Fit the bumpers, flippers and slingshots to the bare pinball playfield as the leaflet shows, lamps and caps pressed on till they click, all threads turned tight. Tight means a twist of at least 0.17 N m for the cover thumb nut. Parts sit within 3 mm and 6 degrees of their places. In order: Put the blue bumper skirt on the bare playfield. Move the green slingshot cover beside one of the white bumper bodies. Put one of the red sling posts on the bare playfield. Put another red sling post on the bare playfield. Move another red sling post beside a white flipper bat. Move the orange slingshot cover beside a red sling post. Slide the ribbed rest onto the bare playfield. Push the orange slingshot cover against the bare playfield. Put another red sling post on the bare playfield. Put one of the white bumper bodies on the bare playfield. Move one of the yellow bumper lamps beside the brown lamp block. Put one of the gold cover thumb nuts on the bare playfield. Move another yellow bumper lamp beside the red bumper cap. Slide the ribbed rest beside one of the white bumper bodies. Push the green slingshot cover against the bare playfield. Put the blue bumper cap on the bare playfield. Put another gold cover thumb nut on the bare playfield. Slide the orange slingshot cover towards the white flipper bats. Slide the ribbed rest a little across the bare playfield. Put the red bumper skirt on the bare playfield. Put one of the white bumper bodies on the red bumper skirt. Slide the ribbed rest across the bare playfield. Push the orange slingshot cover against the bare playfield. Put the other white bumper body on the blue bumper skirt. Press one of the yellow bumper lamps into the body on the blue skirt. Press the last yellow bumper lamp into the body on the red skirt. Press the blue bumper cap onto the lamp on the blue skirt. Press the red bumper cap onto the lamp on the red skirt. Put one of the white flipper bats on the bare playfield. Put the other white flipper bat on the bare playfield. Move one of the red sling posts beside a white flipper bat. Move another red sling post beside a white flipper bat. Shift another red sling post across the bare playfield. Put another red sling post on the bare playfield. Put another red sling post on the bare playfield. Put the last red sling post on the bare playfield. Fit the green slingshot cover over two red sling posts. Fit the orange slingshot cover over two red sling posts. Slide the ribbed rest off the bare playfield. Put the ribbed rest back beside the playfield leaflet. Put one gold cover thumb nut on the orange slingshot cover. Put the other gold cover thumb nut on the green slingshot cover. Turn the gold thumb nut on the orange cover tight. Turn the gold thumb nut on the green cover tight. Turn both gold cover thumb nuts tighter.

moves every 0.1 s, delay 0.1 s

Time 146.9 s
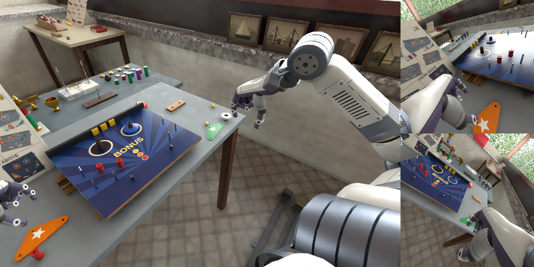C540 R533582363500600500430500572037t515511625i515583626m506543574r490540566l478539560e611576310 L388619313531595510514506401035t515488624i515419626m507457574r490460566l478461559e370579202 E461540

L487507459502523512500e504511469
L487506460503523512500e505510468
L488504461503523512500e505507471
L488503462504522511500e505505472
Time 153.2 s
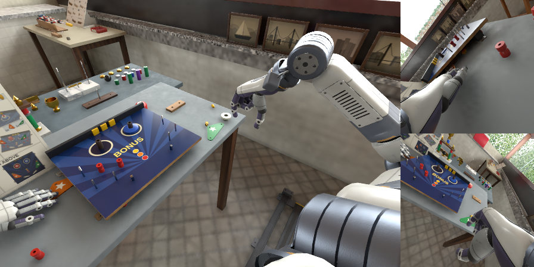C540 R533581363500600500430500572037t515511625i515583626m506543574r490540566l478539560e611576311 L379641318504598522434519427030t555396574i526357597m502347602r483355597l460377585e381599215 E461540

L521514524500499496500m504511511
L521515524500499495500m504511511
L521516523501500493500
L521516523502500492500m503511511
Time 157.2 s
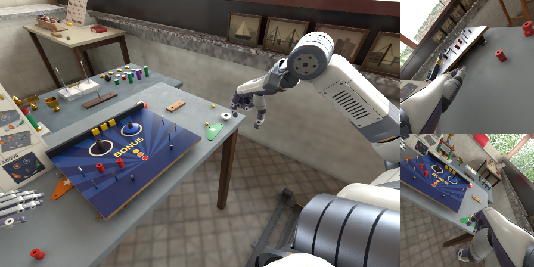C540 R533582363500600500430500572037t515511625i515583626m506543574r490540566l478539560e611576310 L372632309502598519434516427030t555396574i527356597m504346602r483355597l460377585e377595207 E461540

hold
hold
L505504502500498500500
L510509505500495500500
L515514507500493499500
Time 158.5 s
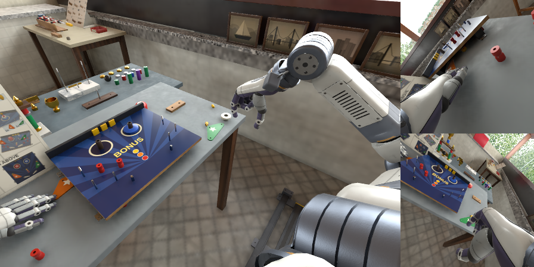C540 R533582363500600500430500572037t515511625i515583626m506543574r490540566l478539560e611576310 L377641311500598519442515420033t555396574i527354595m504342596r483355597l460377585e379599206 E461540

Li500501501m501505506
Lm501506507
L502504503i500501501m501506508
L506504510498502501500m501507508
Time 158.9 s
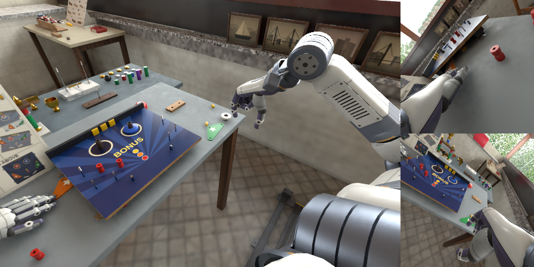C540 R533582363500600500430500572037t515511625i515583626m506543574r490540566l478539560e611576310 L377641311500598519442515420033t555396574i527355595m504342596r483355597l460377585e380599206 E461540

L512506518499503499500i500502502m501508509
L517508526500504498500i500503502m502510511
L520511529501504496500m502508509
L521512530502504495500i500502502
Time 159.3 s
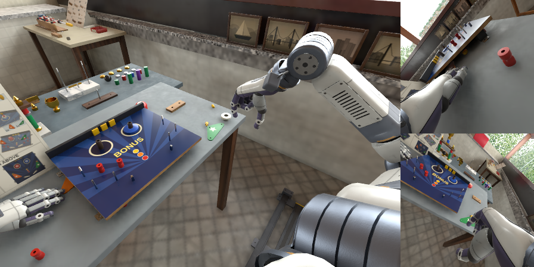C540 R533582363500600500430500572037t515511625i515583626m506543574r490540566l478539560e611576310 L383642320505597522439521423031t555396574i527357596m504344598r483355597l460377585e382602214 E461540

L521514528503503493500i500500501m502508509
L521515527505503491500i500499500
L522515526505502489500i500501502m501508510
L523514526504501487500i500502502m501509510
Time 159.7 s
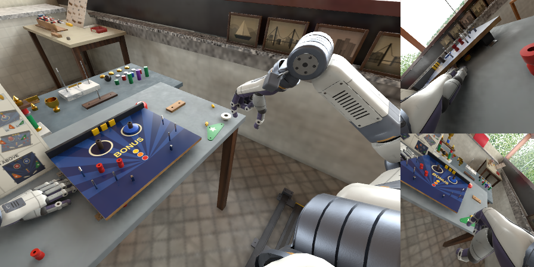C540 R533582363500600500430500572037t515511625i515583626m506543574r490540566l478539560e611576310 L393646332522593531441538428031t555396574i527356597m505345600r483355597l460377585e389607224 E461540

L522512524502501489500m501510511
L521510522501500492500
L517507519501500495500m500510510e510500519
L514506516i500499500m499510510
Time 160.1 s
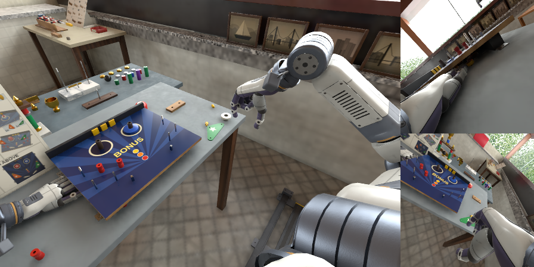C540 R533582363500600500430500572037t515511625i515583626m506543574r490540566l478539560e611576310 L401648340533588536447548431029t555396574i527358598m506347602r483355597l460377585e396609232 E461540

L509505512i500499499
L506505507m498508509
Lm498508509
Lt499499500i500501501
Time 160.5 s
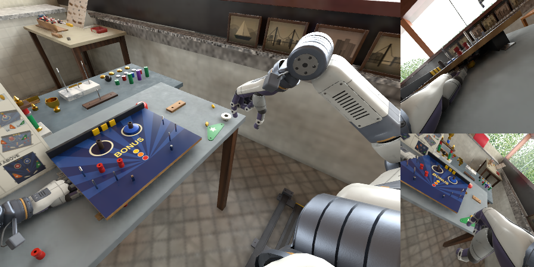C540 R533582363500600500430500572037t515511625i515583626m506543574r490540566l478539560e611576311 L402648342533587536447548430029t555396574i526359600m505347603r483355597l460377585e397609234 E461540

Lt500499500i500498497m498507508
hold
Li500497496m498507507
L502506502i501497496m499509508
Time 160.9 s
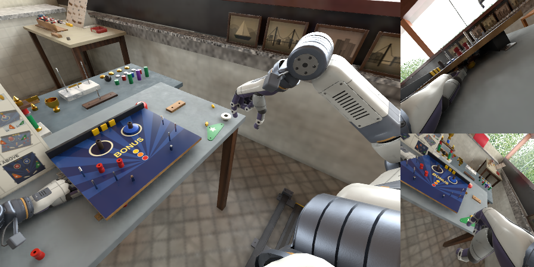C540 R533582363500600500430500572037t515511625i515583626m506543574r490540566l478539560e611576310 L402648342533587536447548431028t555396574i526359600m504347603r483355597l460377585e397609234 E461540

L502507502i501497495m499508507
hold
Lm499507506
Lm499507506
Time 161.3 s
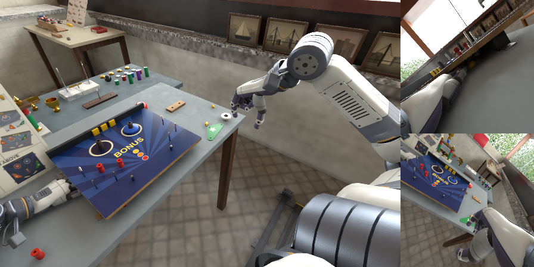C540 R533582363500600500430500572037t515511625i515583626m506543574r490540566l478539560e611576311 L402648343532587536447549431028t555396574i527358599m504348604r483355597l460377585e397609235 E461540

Lm500506505
Li500497497m500505504
Lm500504502
L501507500m500503501
L498506496m500503501
L493504490498501501500t501500500m500504503
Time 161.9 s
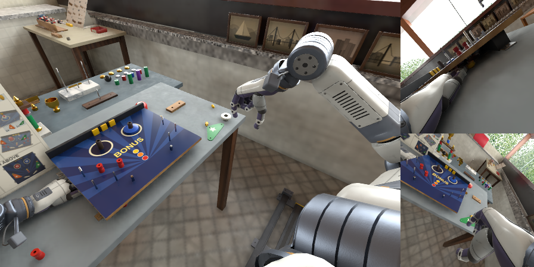C540 R533582363500600500430500572037t515511625i515583626m506543574r490540566l478539560e611576310 L402648342532588535446547430030t555396574i527356596m504346599r483355597l460377585e396609234 E461540

L484501481496501504500m500501500r500500499l500500499
L476499472495500509500r500501500l500500499
L471495469493500514500t501501500i500499499m500506507l500501500
L469491468492501516500r499501502l500501501
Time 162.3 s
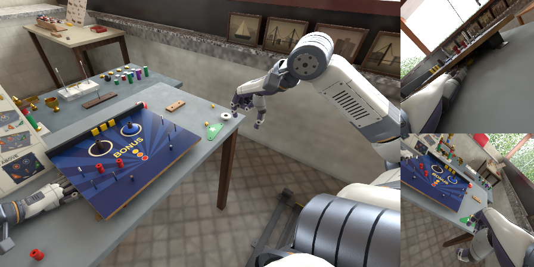C540 R533582363500600500430500572037t515511625i515583626m506543574r490540566l478539560e611576310 L396648335525592531443540429033t556396574i527354594m504343595r483353594l460377584e391607226 E461540

L468489467491501516500t500501501m500509511r500504505
L469491465491501514500m500512513r500502503l500500501e478481475
L470494464492501511500i500501501m500509511e481484475
L469497463493501508500t499499500i500502501m501510512e484485474
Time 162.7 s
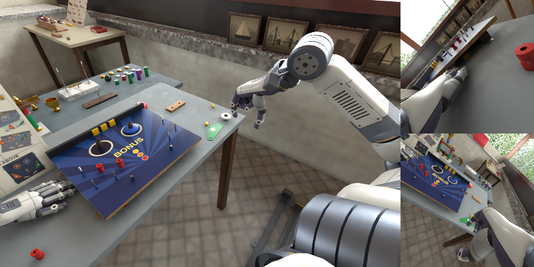C540 R533582363500600500430500572037t515511625i515583626m506543574r490540566l478539560e611576310 L384643323507597522436521427033t556397574i527354594m503344597r482355598l460377585e382601217 E461540

L469500462494501505500i500501501
L468501461496501504500i500502502m502511512
L468503460496501503500m502511512
L469503461t501500500i500501501m502509510
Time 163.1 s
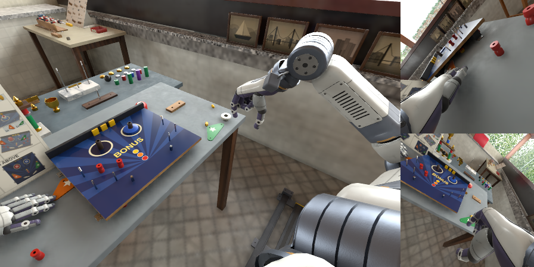C540 R533582363500600500430500572037t515511625i515583626m506543574r490540566l478539560e611576310 L370641307501598519434515427031t555396574i527356596m504344598r482355598l460377585e378597206 E461540

L474504467496500502500m502509510
L481504475m502509511
L490500487498500501500m502510511
L497495497500500500500t499500500m502512513
